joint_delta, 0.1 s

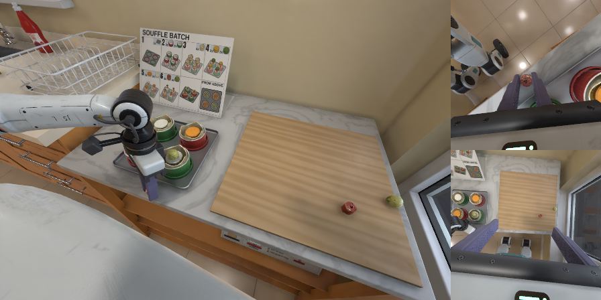R joints 155 11 -89 64 129 -115 63, 348 -51 536, 34 0 -94, 0 -100 0, 128. L joints 73 78 -83 133 -93 96 31, 271 330 18, -19 9 -98, 41 91 0, 28. Torso joints 316. Head 25 48. Camera 141 33 464, 61 28 -74, 42 -91 0

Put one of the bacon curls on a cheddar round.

R500500500501500500500500 L507502507503510509501498 E499500
